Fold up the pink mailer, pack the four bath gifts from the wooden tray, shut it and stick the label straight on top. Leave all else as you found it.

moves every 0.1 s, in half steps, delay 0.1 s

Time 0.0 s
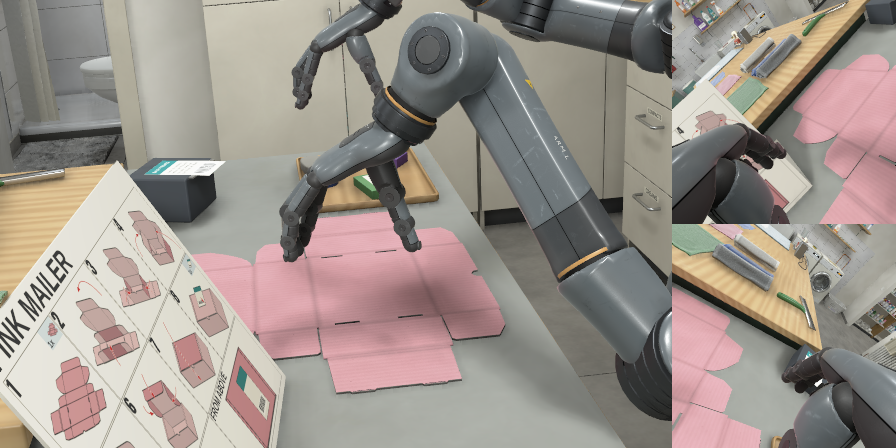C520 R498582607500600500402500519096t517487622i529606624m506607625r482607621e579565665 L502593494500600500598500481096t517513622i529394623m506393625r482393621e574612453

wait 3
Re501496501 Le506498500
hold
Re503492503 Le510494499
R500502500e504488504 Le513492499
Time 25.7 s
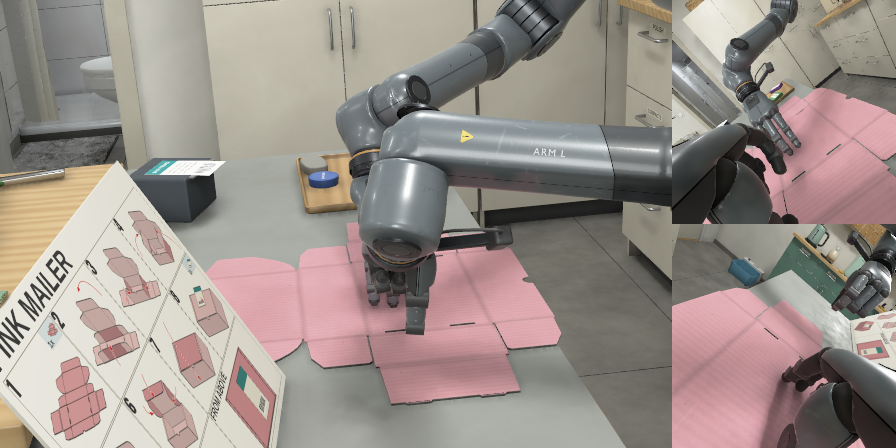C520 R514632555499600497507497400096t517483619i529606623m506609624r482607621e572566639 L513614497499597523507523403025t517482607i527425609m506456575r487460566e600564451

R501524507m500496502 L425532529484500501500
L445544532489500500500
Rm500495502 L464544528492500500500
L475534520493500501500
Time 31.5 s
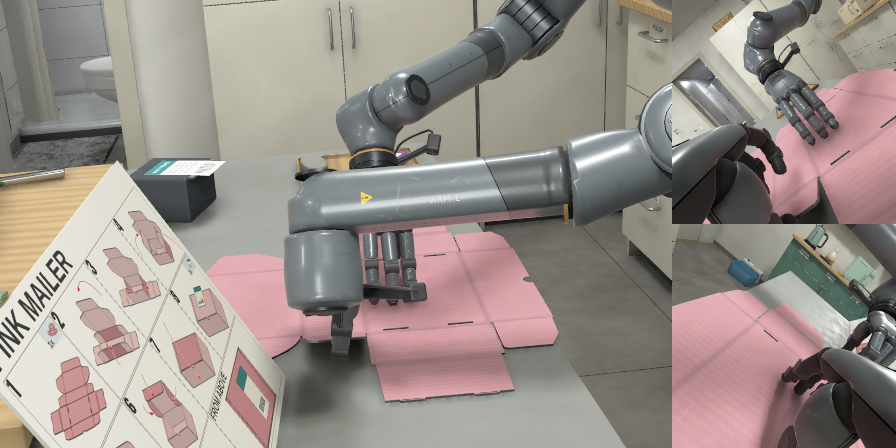C520 R514632555499600496507496400096t516482619i529606623m506604625r482607621e572566640 L495624510495591541507541409024t517481606i527425609m506456575r487460566e578565469

Rm500503501 L500494527517502501500
L500498530516500499500t503496501
Rm500504501 L500502530514500498500
L500506527t502498502
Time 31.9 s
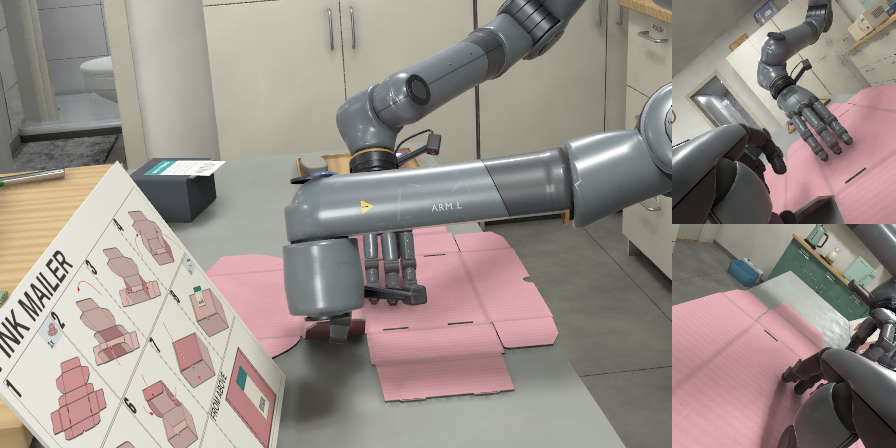C520 R514632555499600496507496400096t516482619i529606623m506605625r482607621e572566640 L495620513494586551506551414022t518479605i527425609m506456575r487460566e578565470

Rm500504501 L501504516503500497500t502499503
Rm500505501 L504502502496500498500t502502504
L503504483489500497500t502503504
L502508470485500498500t501504504
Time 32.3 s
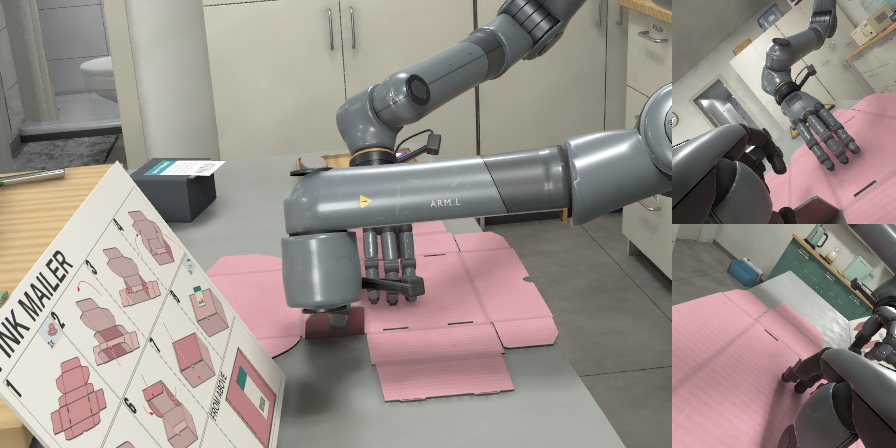C520 R514632556499600496507496400096t516483619i529606623m506606625r482607621e573566640 L495618514495586552506552415020t519477606i527425609m506456575r487460566e579565469

L500524465482500498500t499504501
R500526500t500499499 L498542463482498498500t498503499
L498546469485498498500t498502498
R500526500m500504500 L498540474487500498500
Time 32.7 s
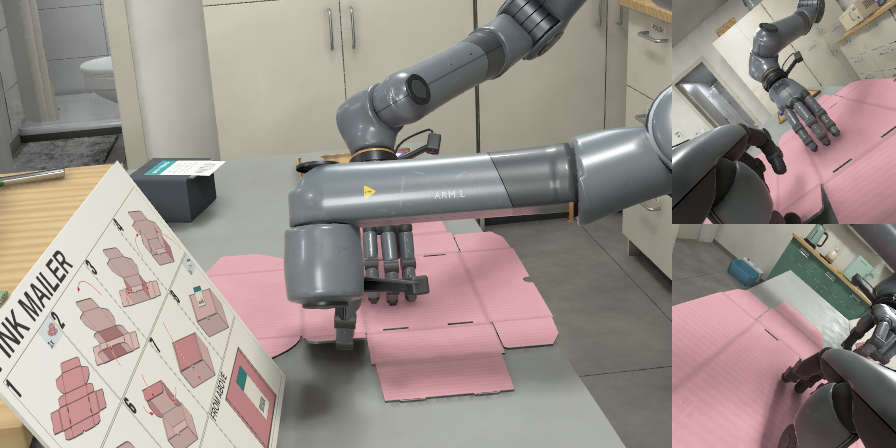C520 R514632556499600496507496400096t516484619i529606623m506606625r482607621e572566640 L496623507497592540507540409024t519482609i527425609m506456575r487460566e579565467

L496522484
Rm500505500 L497510494497500500500e499496493
R501524501t501500500
L496504498
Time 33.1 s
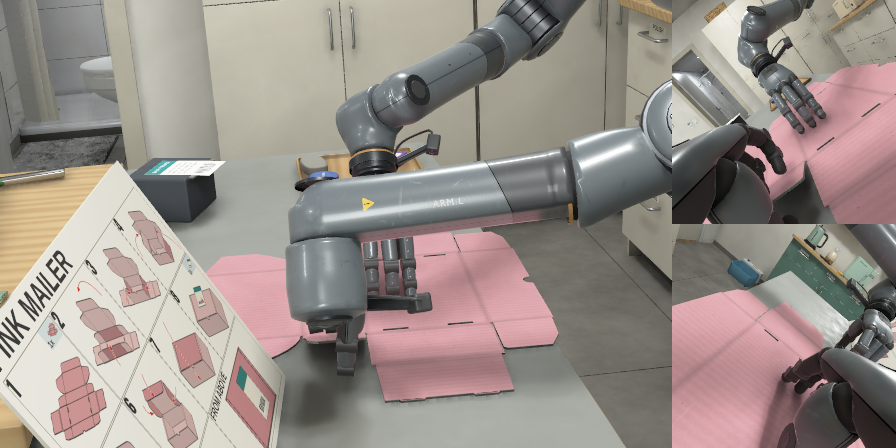C520 R514632555499600496507496400096t516483619i529606623m506606625r482607621e572566640 L496628504497594534508534406025t518482607i527425609m506456575r487460566e579564466

R501524501m500506500 L496506501
L493516510494504500500
L489526518489506500500
Rm500506500 L489522521490504498500
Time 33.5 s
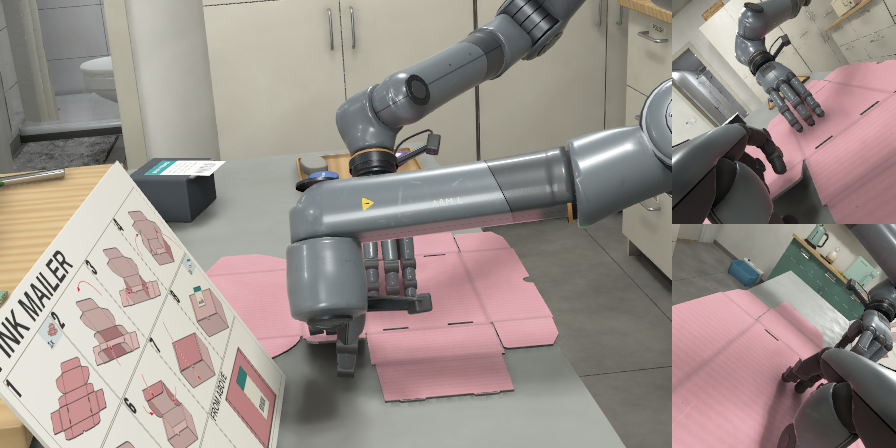C520 R514632556499600496507496400096t517484619i529606623m506606624r482607621e572566640 L496629505497595532507533406025t518482607i527425609m506456575r487460566e578564467

L492514521493502498500
Rm500506500 L494504520494500500500
Rt500499500 L495496521
Rm500506501 L496490523496500498500
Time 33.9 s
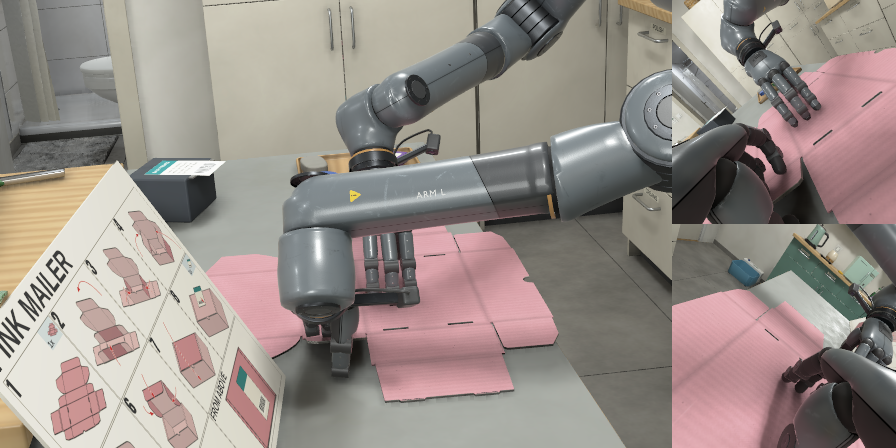C520 R514632556499600496507496400096t517484619i529606623m506607624r482607621e572566640 L495632509498596526505526404025t518482607i527425609m506456575r487460566e576564470

Rm500507501 L496482523493500498500
L495474527492500500500
Rm500507500 L495470532490500501500
L494470538492500500500
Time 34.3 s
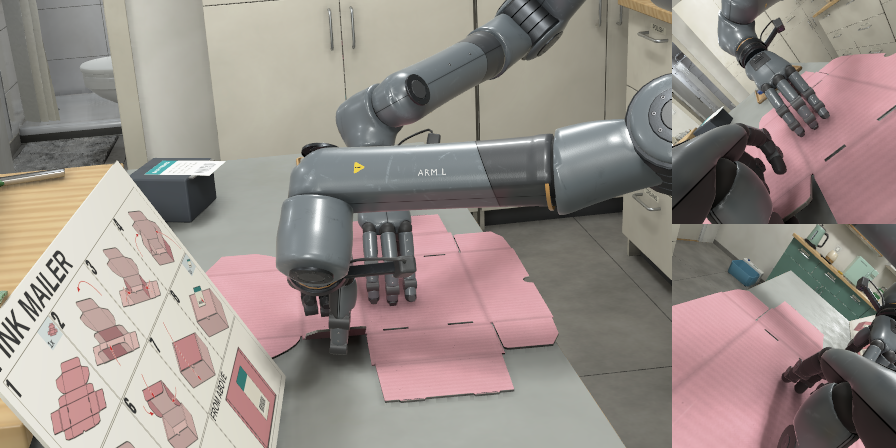C520 R514632556499600496507496400096t517483619i529606623m506607625r482607621e572566640 L495627515499598522505522402025t518483608i527425609m506456575r487460566e577564469

L493474542494500500500
L493482548500500500500t499499500
L493490551506500500500
L494500549513500499500
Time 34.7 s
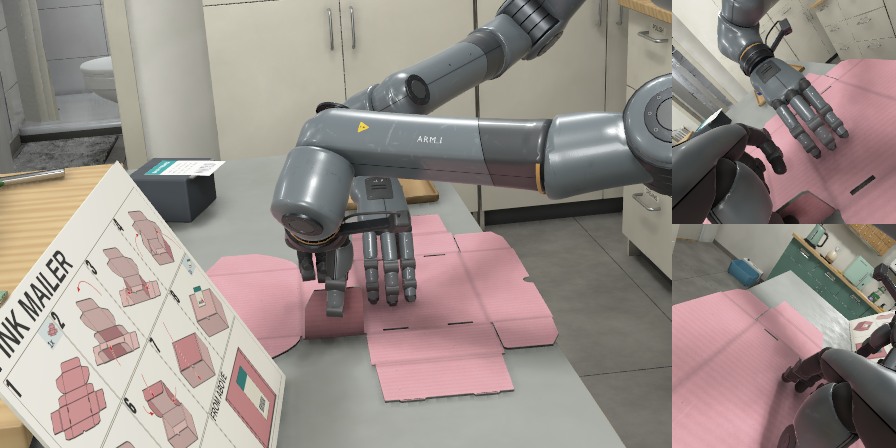C520 R514632556499600496507496400096t517483619i529606623m506608625r482607621e572566640 L494621524499598517505517402026t518483608i527425609m506456575r487460566e576565471

L494512544518500499500
L495522535520500501500
Rm500505500 L495528527517500501500
L497530517511500500500
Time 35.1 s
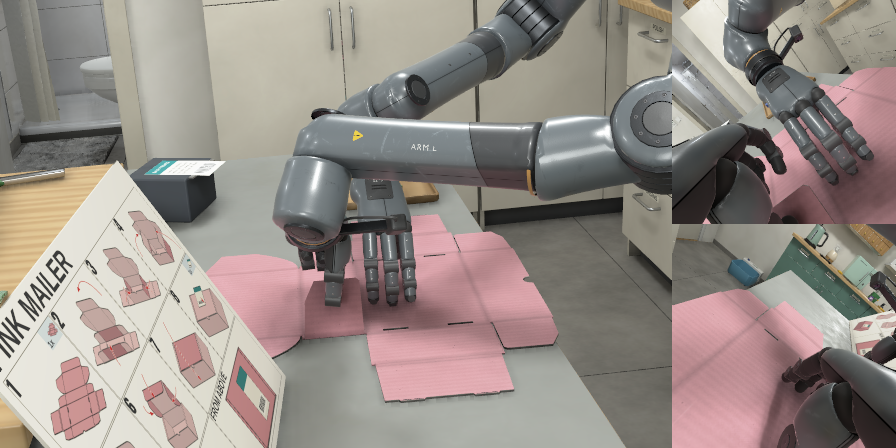C520 R514632556499600496507496400096t517483619i529606623m506608625r482607621e572566640 L494623535498596529505529404025t517482608i527425609m506456575r487460566e575566476

L497530508506500500500
L497528503503500500500
Rm500504500 L497524500t501500500
L496518498
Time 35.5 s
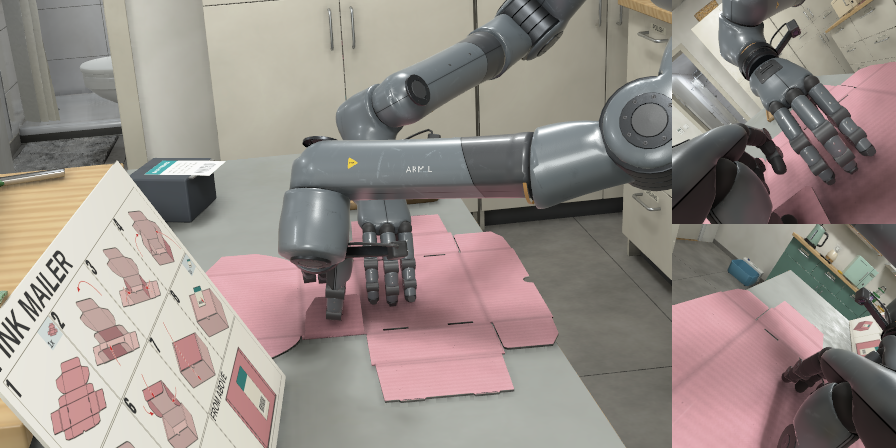C520 R514632556499600496507496400096t517483619i529606623m506608625r482607621e572566640 L494628538498594534505534406024t517482607i527425609m506456575r487460566e574567480

L496514498
hold
Lt500502501
hold
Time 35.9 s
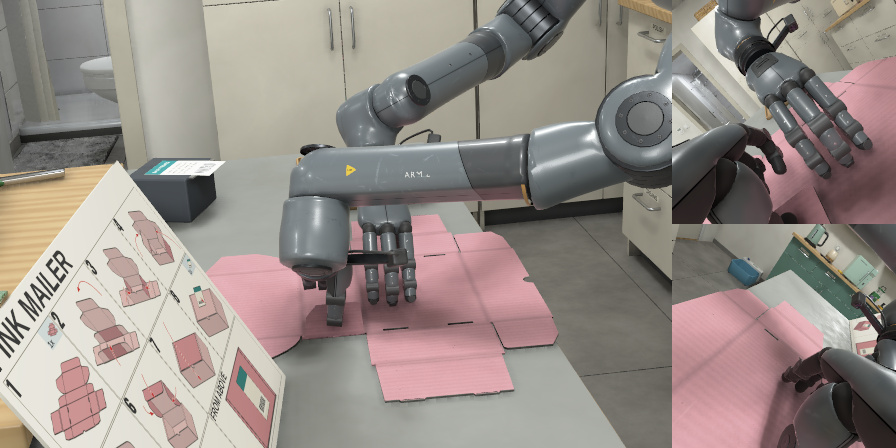C520 R514632556499600496507496400096t517483619i529606623m506608624r482607621e572566640 L493630538498594534505534406023t518481607i527425609m506456575r487460566e573567481

Rm500503500
L497502497
L499490496t499502502
L497476491499500499500
Rm500503501 L498466486494500500500t500502501
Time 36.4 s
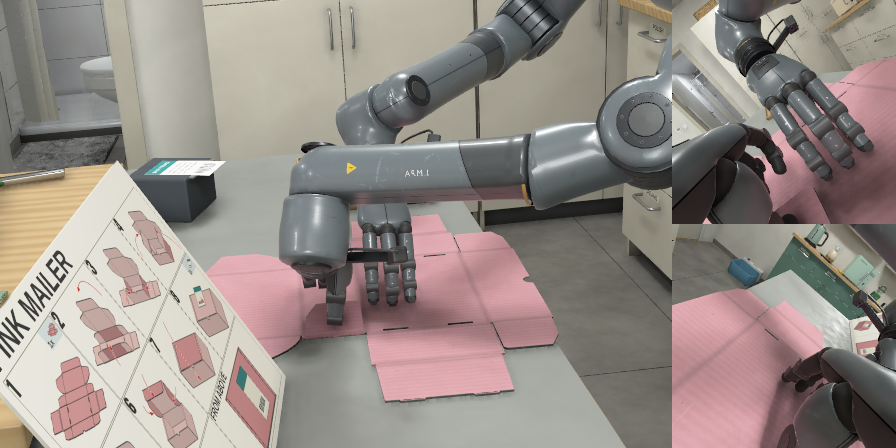C520 R514632555499600496507497400096t517483619i529606623m506608624r482607621e572566640 L493629538498594534505534406025t518482608i527425609m506456575r487460566e574567480

L498464474490500498500
L498464463485500498500t500501500
L500464456485500498500t500499499
Rm500503502 L506464451486500500500e512486454
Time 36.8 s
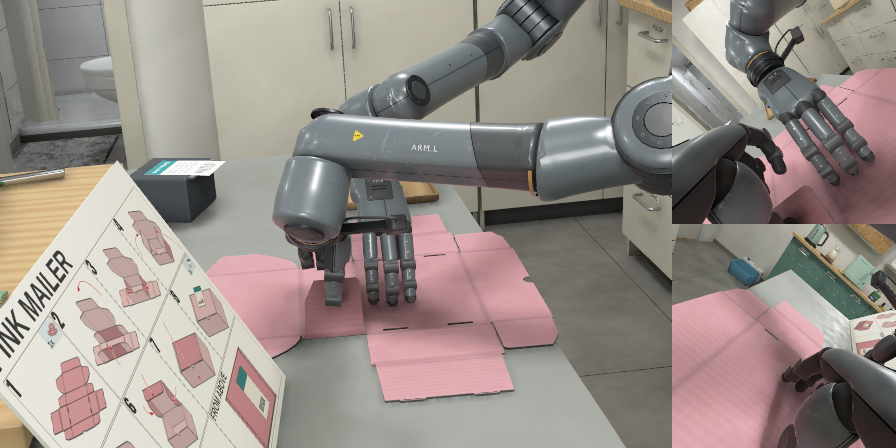C520 R514632555499600496507497400096t517483619i529606623m506608624r482607621e572566640 L494620532498597526505526404027t517484609i527425609m506456575r487460566e576566474

Rt499500500 L517460445487500498500
Rm500502502 L528462442490500498500
L539484428493500498500
L551510414
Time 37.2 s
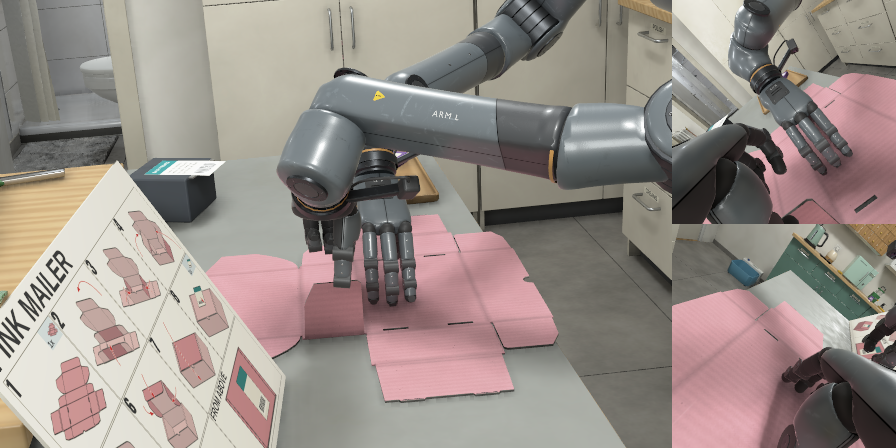C520 R514632556499600496507496400096t516483619i529606623m506608625r482607621e572566640 L498611521498599516505516401025t517483608i527425609m506456575r487460566e580563463

L556524410497500497500
L557528411
Rm500502500 L554534420499500499500
L548540428
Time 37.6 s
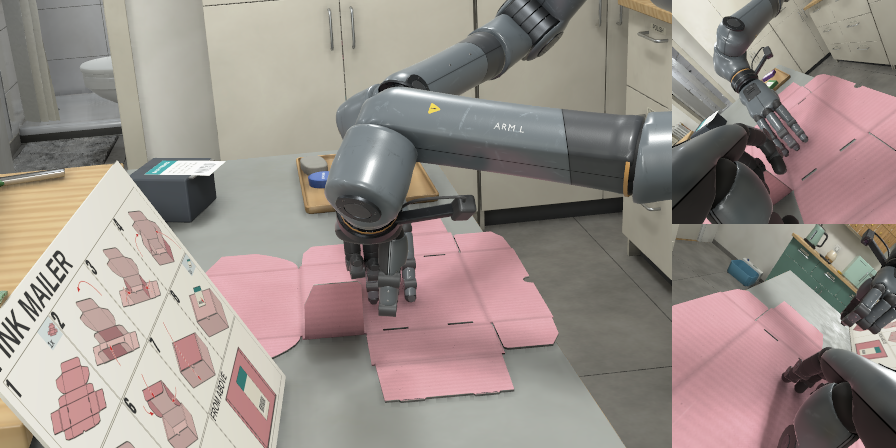C520 R514632555499600496507496400096t516483619i529606623m506607625r482607621e572566640 L511614502499599513505513401025t517483608i527425609m506456575r487460566e594563452

L539548442
R501524501t500501500 L533552453
L527546467
Rt500501500 L519536474499500499500
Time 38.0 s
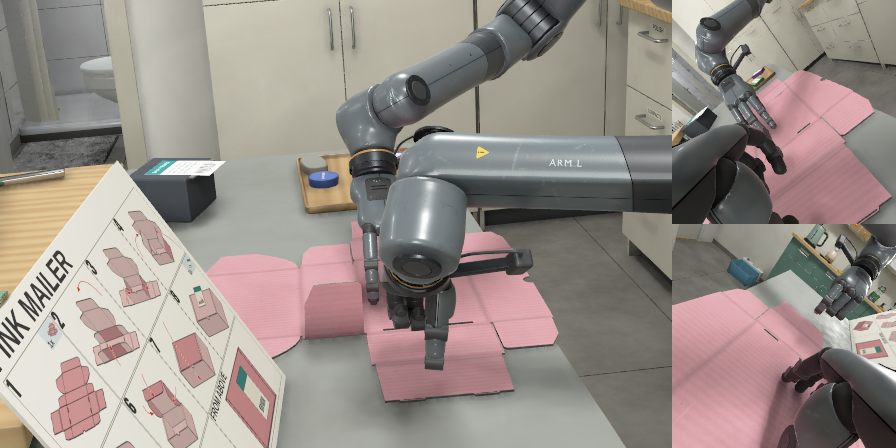C520 R514632555499600496507496400096t516482619i529606623m506607624r482607621e572566640 L521624489498599513506513401025t517483608i527425609m506456575r487460566e604563448

L509520483
L500508494
hold
hold
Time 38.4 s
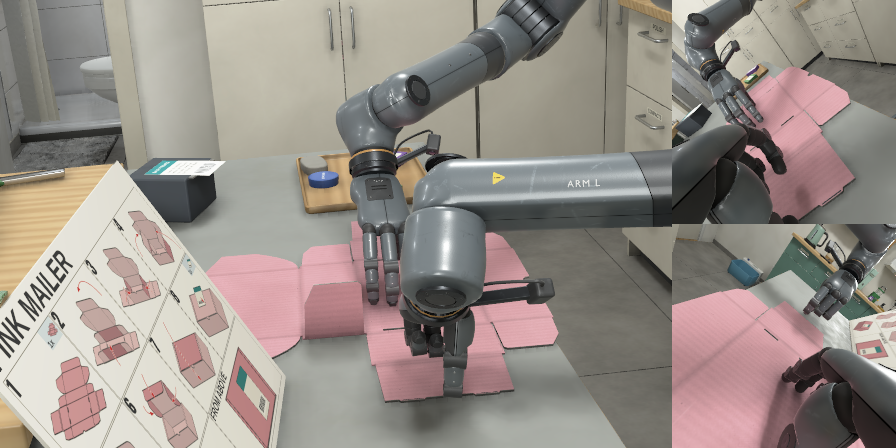C520 R514632555499600496507496400096t516483618i529606623m506608624r482607621e572566640 L524628485499599512506512401025t517483608i527425609m506456575r487460566e607563448

Rm500502502 L497514500
L497526500
L497526500
L497522500500502500500
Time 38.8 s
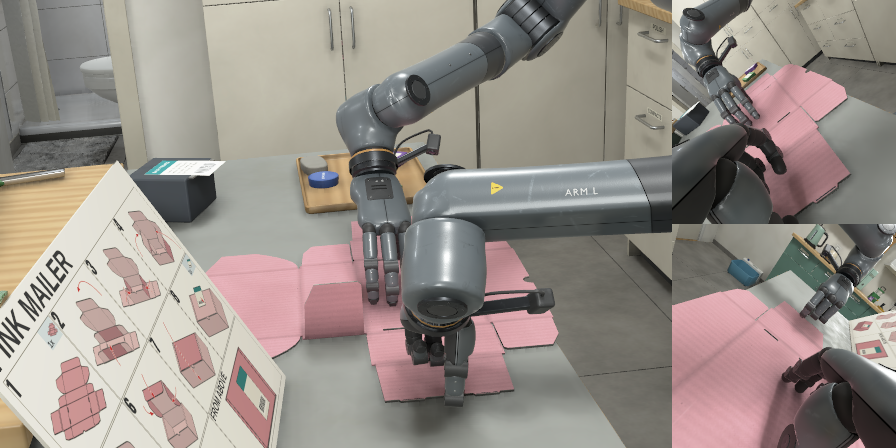C520 R514632556499600496507496400096t516483619i529606623m506607625r482607621e572566640 L524632485499599512506512401025t517483608i527425609m506456575r487460566e606564449

Rt501500500m500501501 L497520500
L497518500
L497516500
Lt499500501
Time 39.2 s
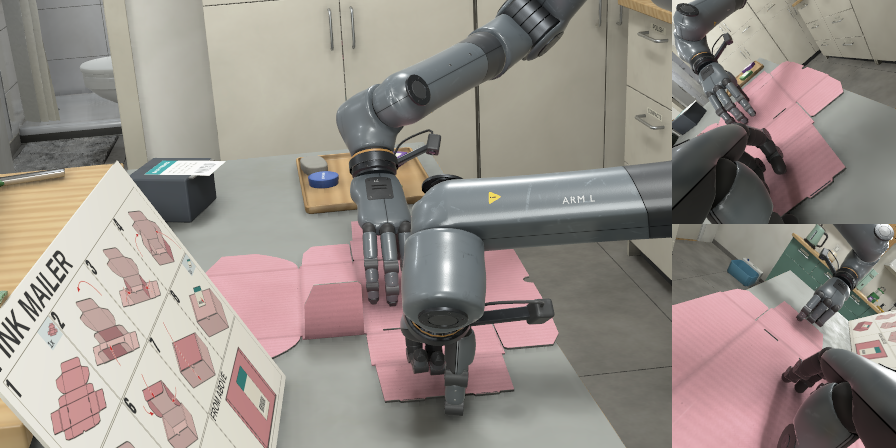C520 R514632556499600496507496400096t517483619i529606623m506607625r482607621e572566640 L524634485498599511505511401025t518482607i527425609m506456575r487460566e606565450

hold
hold
R501524501 L497514508t499501502
L497514514
L497512517t498501502
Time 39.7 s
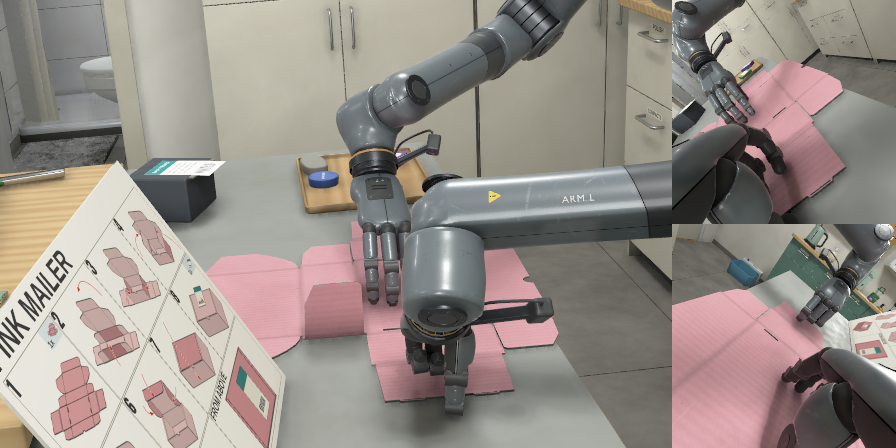C520 R514632555499600496507496400096t517483618i529606623m506607625r482607621e572566640 L524634486499599511505511401025t518482607i527425609m506456575r487460566e606565450

L498512518
L498512518
L498510518
L498508515507500499500t499498501
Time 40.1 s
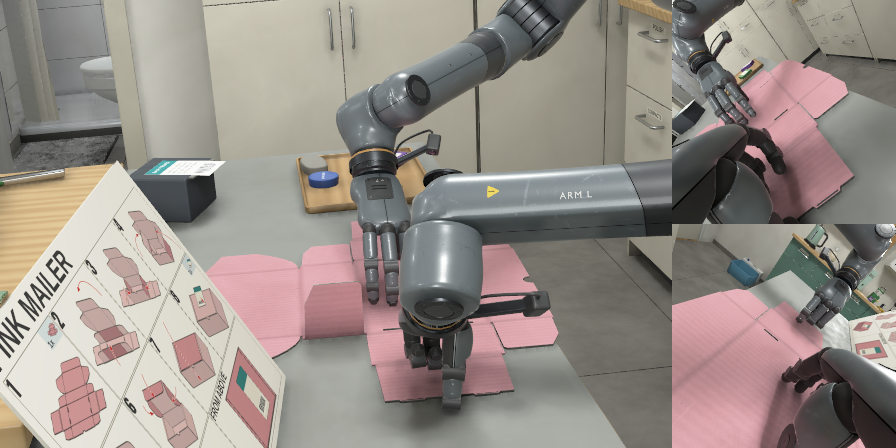C520 R514632555499600496507496400096t517483618i529606623m506607625r482607621e572566640 L524633488498599510505510401027t517484608i527425609m506456575r487460566e605565450

Rt500500501m500502500 L498504515
L498502515509502497500t499496500
R501524504 L498498513510502499500t499495499
L497496511510500499500t500493498
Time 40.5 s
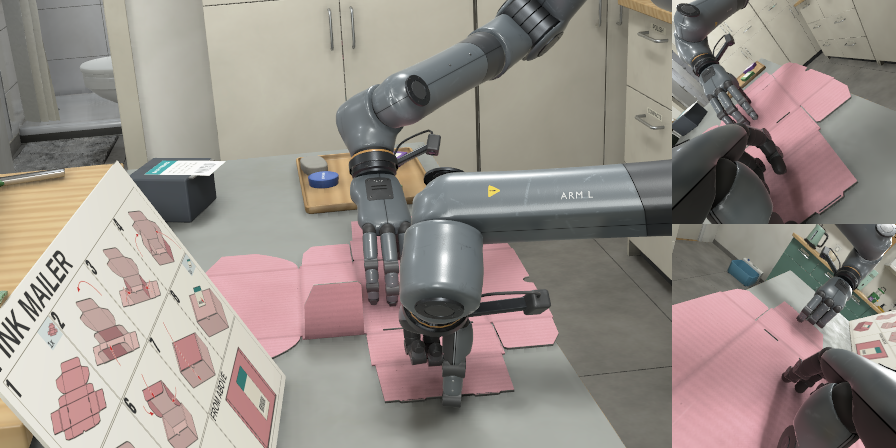C520 R514632555499600496507496400096t517482619i529606623m506607624r482607621e572566640 L524633489499599513505513401029t517487610i527425609m506456575r487460566e606565451

L495492513508500500500t500492497
Rm500502502 L497490514508500500500t500491497
Rt499501500 L497490514508502500500t500490496
L497494514508502500500
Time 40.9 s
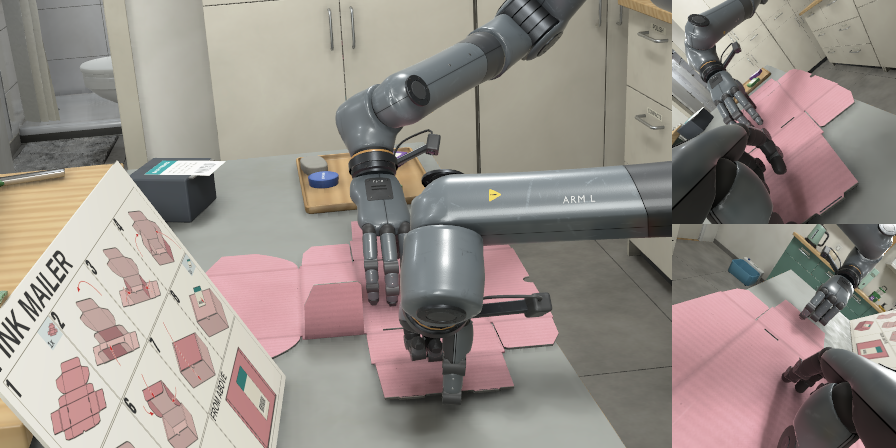C520 R514632555499600497507497400096t517482619i529606623m506607624r482607621e572566640 L524631489499598518506518402030t517487610i527425609m506456575r487460566e606565450

Lt501489496
Lt501489495
hold
Lt500490495
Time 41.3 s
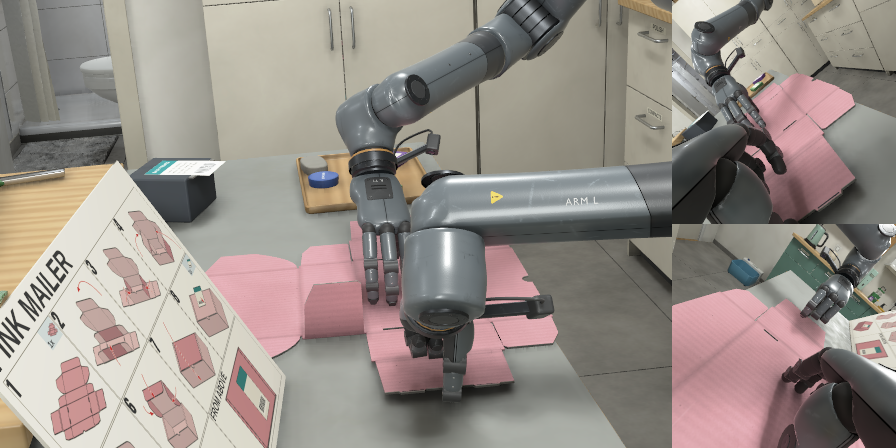C520 R514632556499600496507496400096t516482618i529606623m506606625r482607621e572566640 L524630489498598520505520402027t517484609i527425609m506456575r487460566e606565450

Rt501501501 Lt500492496
R503524500
Rm500503501
L497500517t499494498
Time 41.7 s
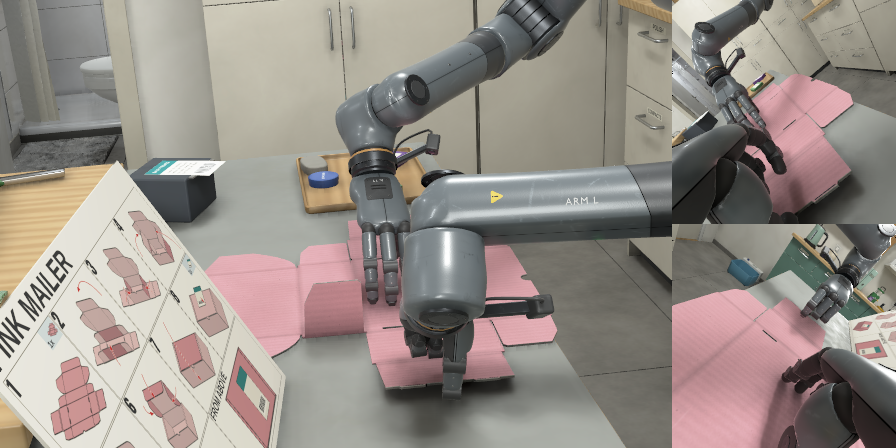C520 R514632555499600496507496400096t516482618i529606623m506606625r482607621e572566640 L524630488498598520505520402023t518480606i527425609m506456575r487460566e606565450

L496494520504500499500t499495498
L498488521507500499500
Rm500505500 L496484523508502500500t499495499
L496484523508502500500
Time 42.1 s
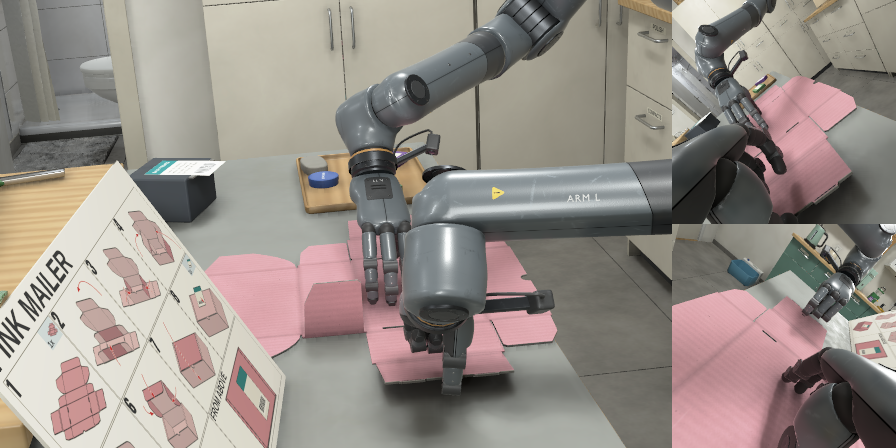C520 R514632555499600496507496400096t516481619i529606623m506606625r482607621e572566640 L524628489498598522506522403024t517481606i527425609m506456575r487460566e607565450

L496484525510502499500
L495484527513502499500
Rm500505500 L496486528513502499500t499495500
L495490530513500499500
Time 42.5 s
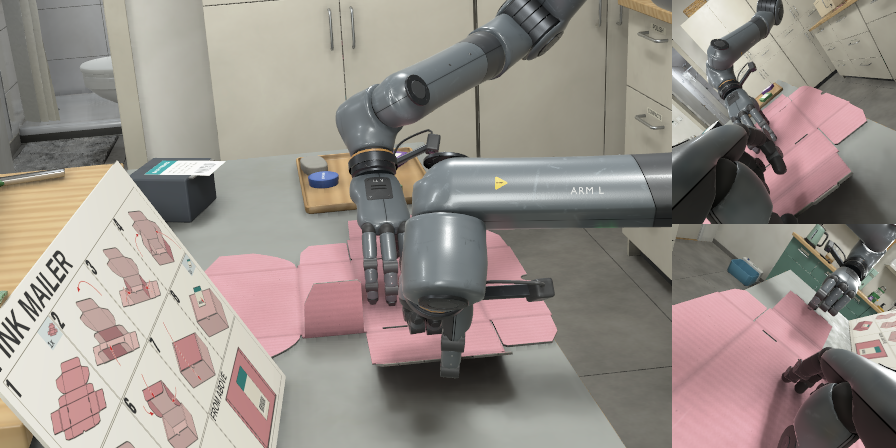C520 R514632555499600496507496400096t516482619i529606623m506606624r482607621e572566640 L524623491498596527505527404024t517482606i527425609m506456575r487460566e607565450

L495492532513500499500
Rm500506501 L496496534513502499500t499496501
R503524503 L495502532513502499500
L495504530510502499500
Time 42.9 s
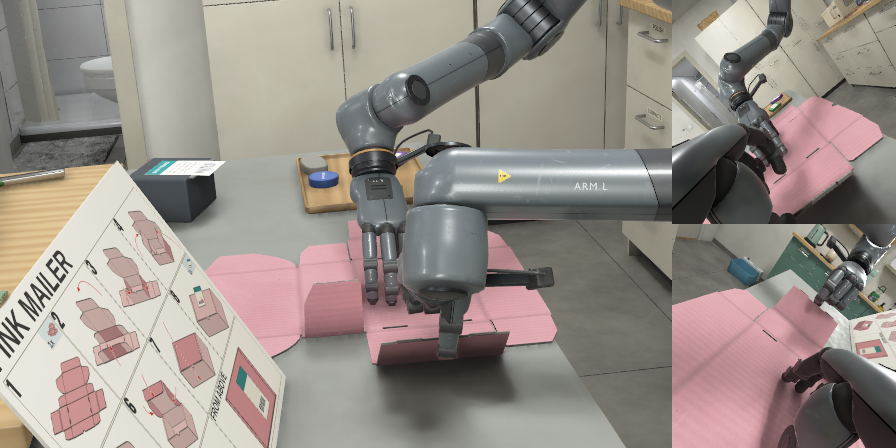C520 R514632555499600496507497400096t516482619i529606623m506606624r482607621e572566640 L524619494497594534505534406024t517481606i527425609m506456575r487460566e608565450

Rt501501500 L495502521504502499500t499497502
L497498511499500499500
R503524500m500505500 L497490500493500498500t499499503
L497484491492500497500t499501503
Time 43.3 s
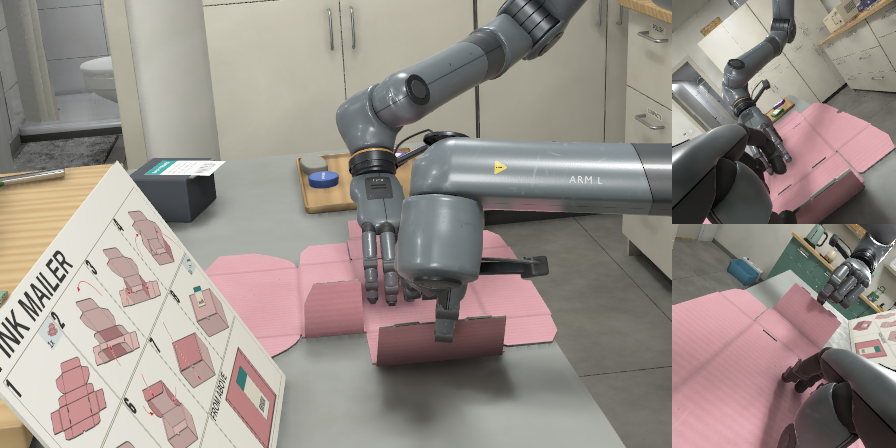C520 R514632556499600496507496400096t516483619i529606623m506608625r482607621e572566640 L523616497497594535505535406021t517479606i527425609m506456575r487460566e608565450

L497486491t500503501
R503524497 L497496494t501503499
Rm500503500 L497502497500500500500t501503499
Rt501500500
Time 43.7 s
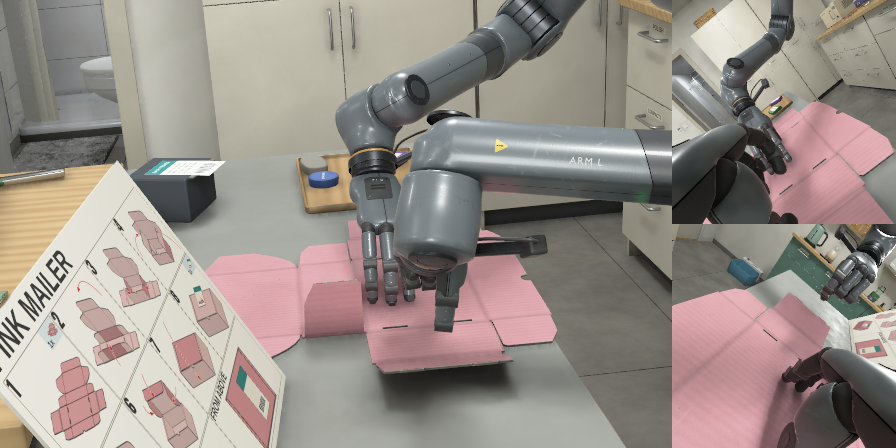C520 R514632556499600496507496400096t516483619i529606623m506608625r482607621e572566640 L524613496499595531505531405023t517481609i527425609m506456575r487460566e608564449

R503522500 L496502498
R504510510 L494498511494500500500
R503494521m500504501 L491492525489500500500
R506474533t501500500 L487488539483500499500
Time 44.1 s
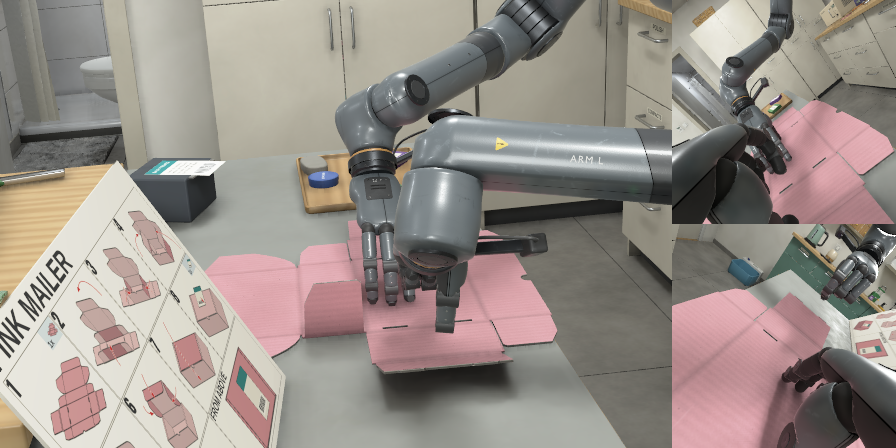C520 R514632556499600497507497400096t517483619i529606623m506610624r482607621e572566640 L523613497498596529505529404025t517482608i527425609m506456575r487460566e608564449

R503452544t500502502m500498500 L488484549477498499500
R504446560t500503503m500496500 L487480562473498500500
R503452574499502499500t500503502 L485482569472500499500
R501472586 L483492573477500499500
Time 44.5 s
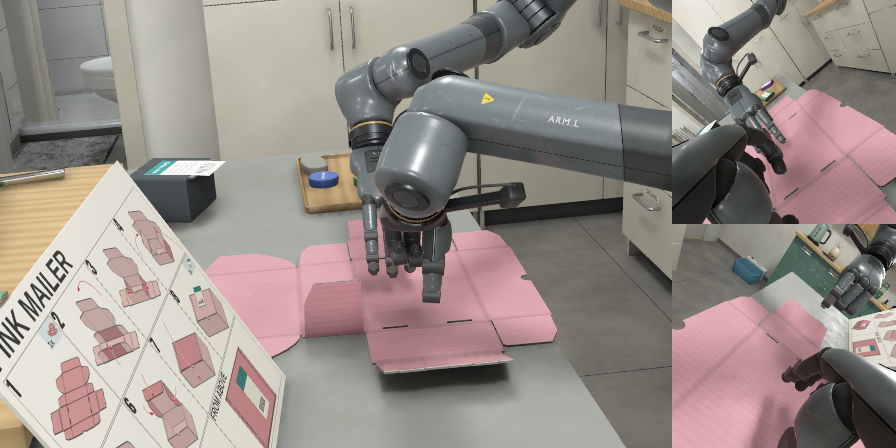C520 R514624566500600500507500400096t517486621i529606623m506610625r482607621e574562649 L520610507499599513506513401025t517482608i527425609m506456575r487460566e603563449

R501490595496500498500m500499500 L485504574484500501500
R502498599494498500500 L488514572492500500500
R502498599494500500500 L491522569
R502500599496500498500 L492526568
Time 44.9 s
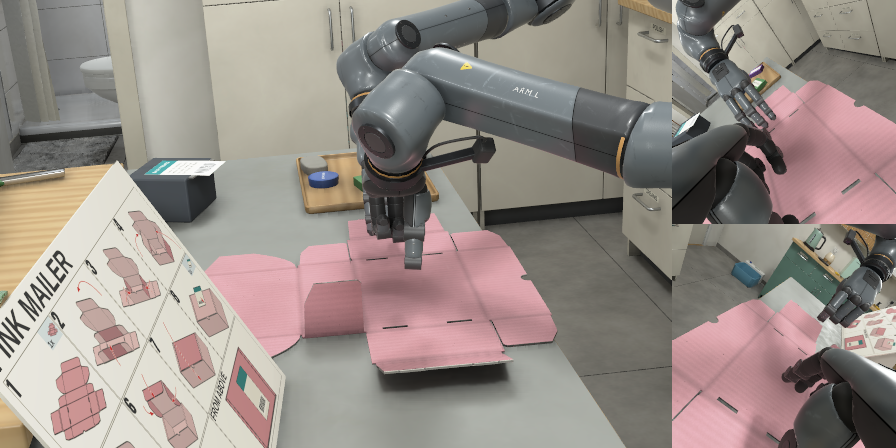C520 R515619586500600496506496400096t517487622i529606623m506608625r482607621e582556660 L517610523501600500506500400025t517482608i527425609m506456575r487460566e592565456

R501500598496500498500 L492526562
R500500591496500498500 L492522556
R501500581496500498500 L493520551
R500500568496500498500 L493516542500500503500
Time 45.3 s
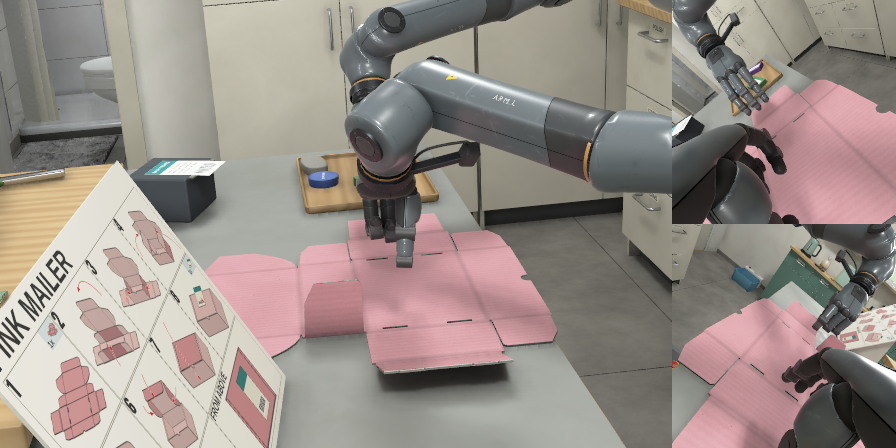C520 R516619607500600492506492401096t517487622i529606623m506607625r482607621e589550668 L515616537501600500506500400025t517482608i527425609m506456575r487460566e587568464

R501500554 L496512534
R500500530 L498506518
R501502507500500500500
hold
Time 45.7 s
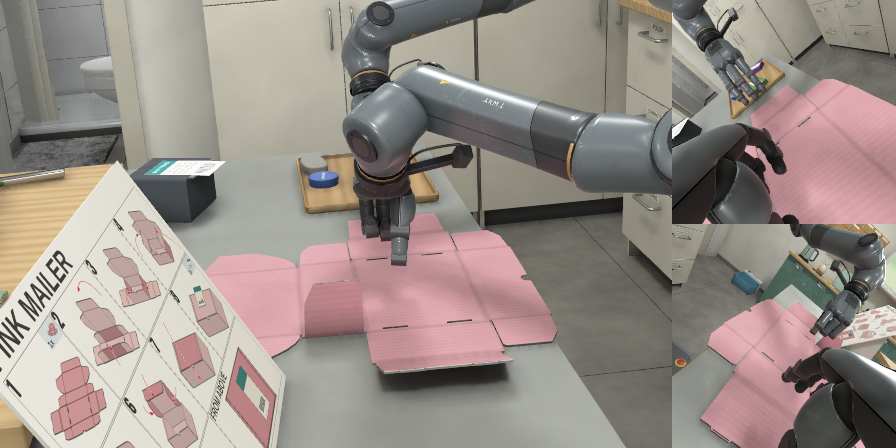C520 R516619619501599490506490401096t517487622i529606623m506607625r482607621e592548670 L514619544500600500506500400025t517482608i527425609m506456575r487460566e584569469

hold
R500500500
hold
L501500501
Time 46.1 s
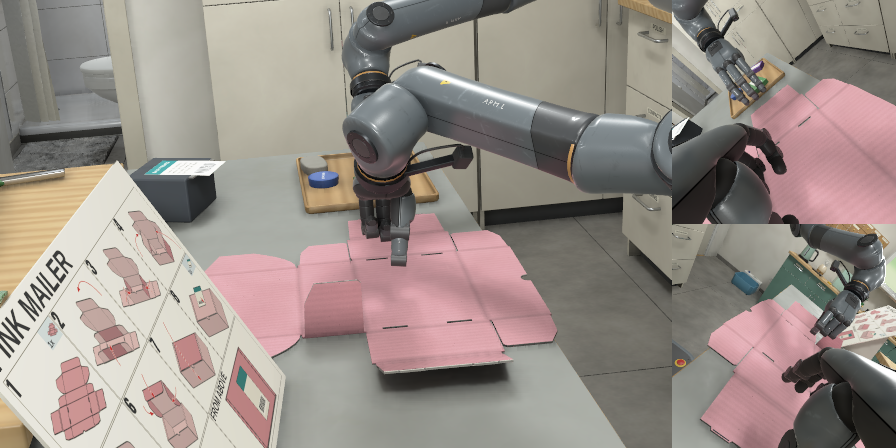C520 R516619619501599490506490401096t517487622i529606623m506607625r482607621e592548670 L514619544500600500506500400025t517482608i527425609m506456575r487460566e585569469

L504498502
R500500500
hold
hold
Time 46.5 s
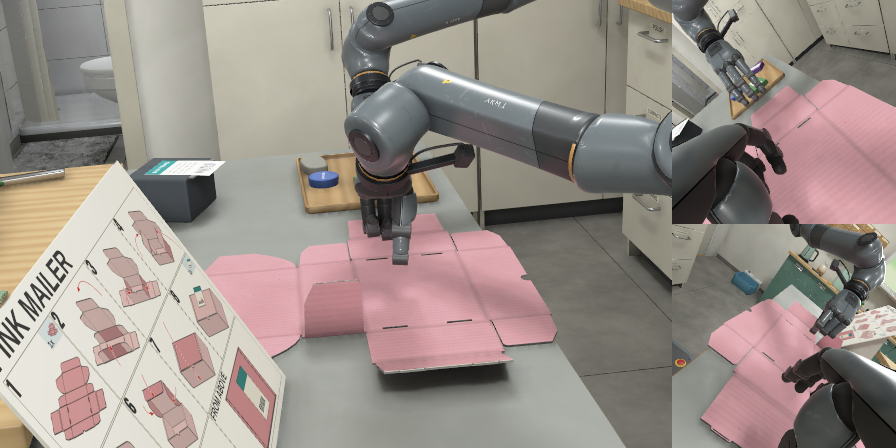C520 R516619619501599490506490401096t517487622i529606623m506607625r482607621e592548670 L515618544500600500506500400025t517482608i527425609m506456575r487460566e585569468

Li500499501
Lt500503506i500494508m500499508r500501503
Lt499513513i501483515m500489530r500501519
Lt499524514i502474513m500462546r499479546
Lt500525508m500440539r496445551
Lm500447520r495439535
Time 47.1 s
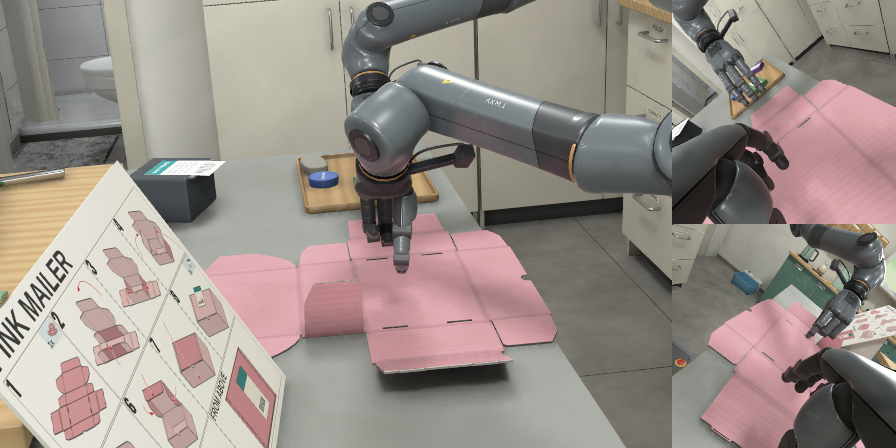C520 R516619619501599490506490401096t517487622i529606623m506607625r482607621e592548670 L515618544500600500506500400051t516494620i528407623m506446605r487460588e585569468

Li500496499m500475503r496453509
Lt500504499i500496499m500490499r498482499
Lr499491498
Lm500496500
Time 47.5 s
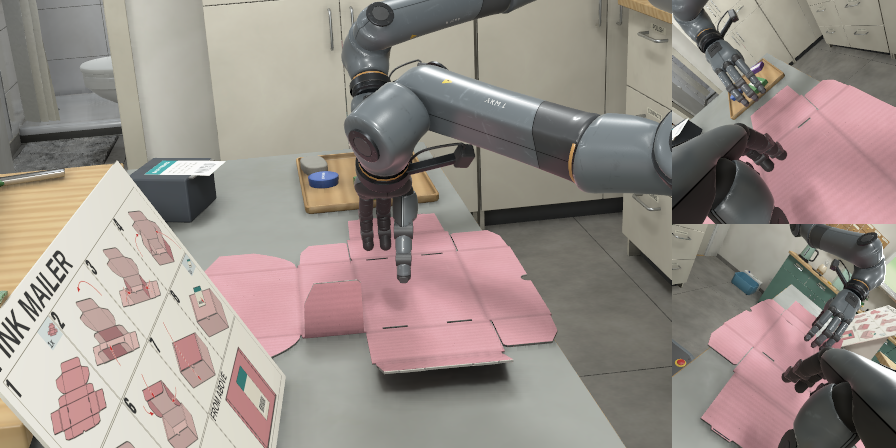C520 R516619619501599490506490401096t517487622i529606623m506607625r482607621e592548670 L514618544500600500506500400096t517511622i529395624m506397624r482398622e585569469

hold
hold
Rm500494500r500499500
Rm500474497r502482501
Ri500499500m500449479r504452490
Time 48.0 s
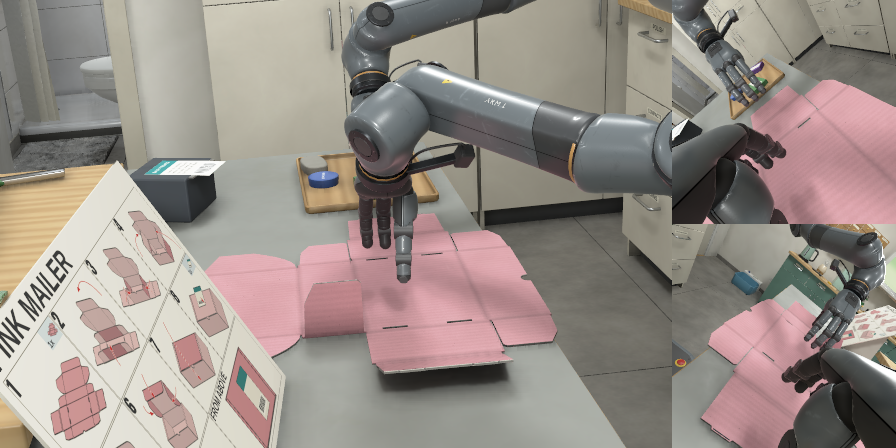C520 R516619619501599490506490401096t517487622i529606623m506606625r482607621e592548670 L514618544500600500506500400096t517513622i529393623m506393624r482394621e585569469

Rm500445456r505438462
Rm500465459r503455450
Rm500487475
Rr500497480
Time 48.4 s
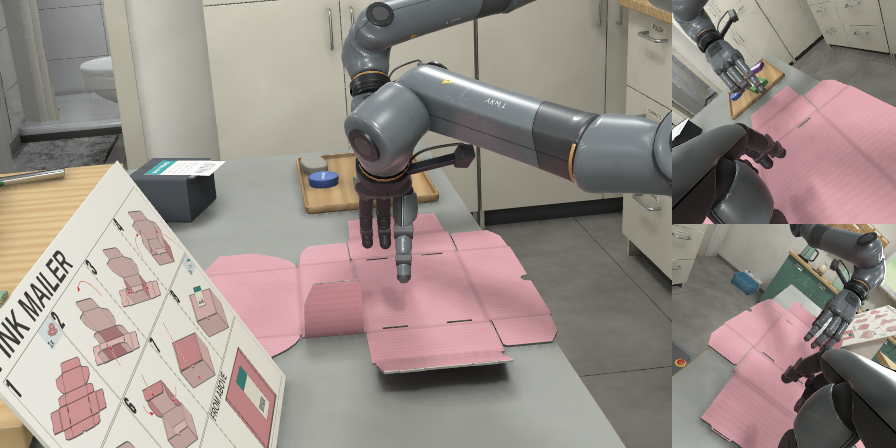C520 R516619619501599490506490401072t517487622i529605623m506546587r487543588e592548670 L514618544500600500506500400096t517513622i529393623m506393624r482394621e585569469

Rm500499494r500500492
Rr500500495
Rr500500498
hold
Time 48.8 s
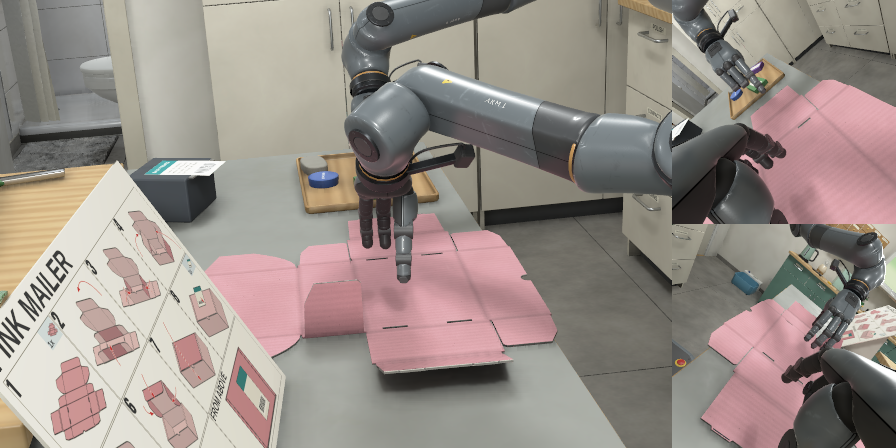C520 R516619619501599490506490401071t517487622i529605623m506544576r487541568e592548670 L515618544500600500506500400096t517513622i529393623m506393624r482394621e585569469

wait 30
R501502501t500501500i500498501
R500508500t499506502i499489502 L501506501
R499514499t499512502i498483500 L500512503
R499518499t500515501 L500518503
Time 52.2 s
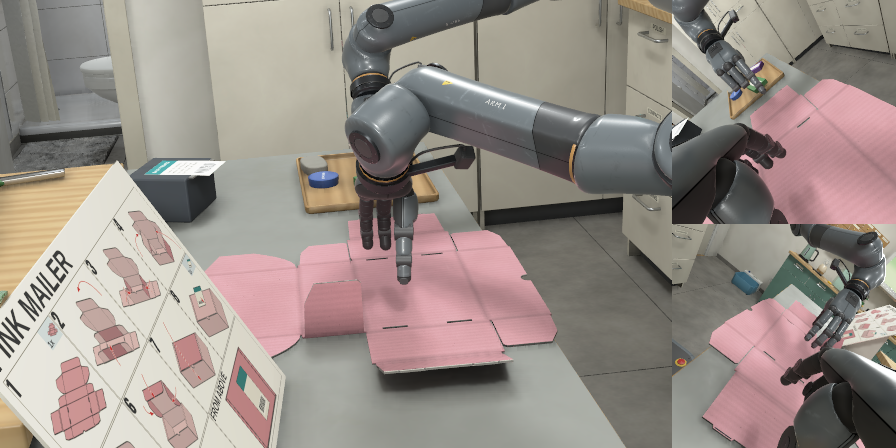C520 R516620619501599490506490401065t517490623i528598625m506544575r487541567e592549670 L515619544500600500506500400096t517513622i529393623m506393624r482394621e585569469

R501522499i499490492 L500520503
R500524497497500500500t500506499i499490486 L501522504
R500524497t500503496i500489487e493506493 L500524506
R499524499t500507490i500497493 L498522504
